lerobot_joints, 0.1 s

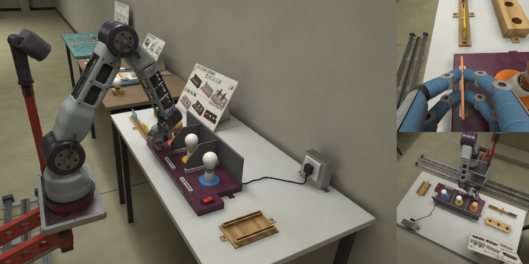R joints -7 28 129 73 46 -57, 711 225 79, 0 70 -72, 100 0 0, 0, tips 19 -7 146, 18 6 146, -18 7 146, -18 -7 146. Torso joints 371. Camera 276 -1055 807, 40 79 -46, 90 -44 2
{"j1.pos": -6.9, "j2.pos": 27.5, "j3.pos": 129.0, "j4.pos": 73.4, "j5.pos": 46.3, "j6.pos": -57.1, "grip.pos": 0, "thumb_x.pos": 19.0, "thumb_y.pos": -7.2, "thumb_z.pos": 145.9, "index_x.pos": 18.4, "index_y.pos": 6.3, "index_z.pos": 146.4, "middle_x.pos": -18.4, "middle_y.pos": 6.5, "middle_z.pos": 146.0, "ring_x.pos": -18.4, "ring_y.pos": -7.1, "ring_z.pos": 146.2, "t1.pos": 370.8}

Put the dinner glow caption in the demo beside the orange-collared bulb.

{"j1.pos": -8.8, "j2.pos": 27.0, "j3.pos": 128.6, "j4.pos": 71.1, "j5.pos": 43.0, "j6.pos": -53.2, "grip.pos": 0, "thumb_x.pos": 18.9, "thumb_y.pos": 13.9, "thumb_z.pos": 133.6, "index_x.pos": 18.4, "index_y.pos": -25.0, "index_z.pos": 125.9, "middle_x.pos": -18.4, "middle_y.pos": -22.5, "middle_z.pos": 128.0, "ring_x.pos": -18.4, "ring_y.pos": 23.0, "ring_z.pos": 126.9, "t1.pos": 370.8}
